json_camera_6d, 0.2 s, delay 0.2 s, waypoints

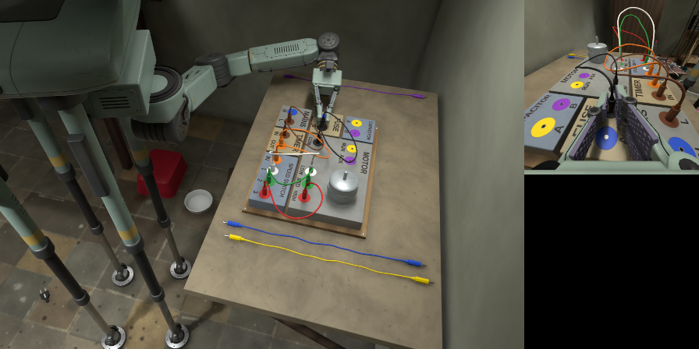R 174 -163 1155, -12 92 -38, -99 -11 6, 10. Base. Camera 845, 0 -65 -76
{"arm": {"position": [0.174, -0.163, 1.155], "rotation": [-0.013, -0.385, -0.923, -0.992, -0.109, 0.059], "gripper": 0.010}, "base": [0.000, 0.000, 0.000]}

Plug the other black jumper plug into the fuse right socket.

{"arm": {"position": [0.174, -0.156, 1.164], "rotation": [-0.002, -0.385, -0.923, -0.992, -0.117, 0.051], "gripper": 0.000}, "base": [0.000, 0.000, 0.000]}
